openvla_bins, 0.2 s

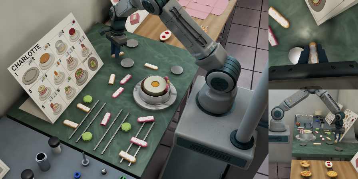R -97 -177 1542, -11 78 62, -63 -54 56, 22. Base. Camera 1065, -1 -67 -74

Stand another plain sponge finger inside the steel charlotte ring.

152 135 106 97 111 143 50 128 128 128
